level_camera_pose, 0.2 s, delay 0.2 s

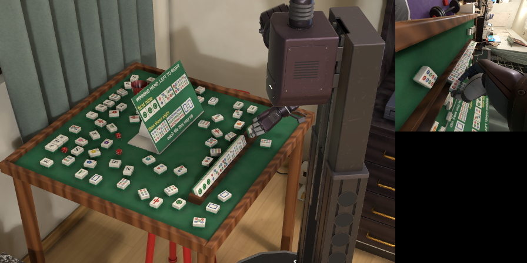R 196 1303 1878, -64 68 36, -49 0 -87, 13, tips 14 21 105, 13 56 105, 6 38 52, -9 36 47, -18 35 43. Base. Camera 1367, 0 57 82, 100 0 0
R549826719436568536451500413013t500500500i500500500m500500500r500500500l500500500 B500500500

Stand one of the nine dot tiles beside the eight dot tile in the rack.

R549826719436568536451500413000t500518494i503483495
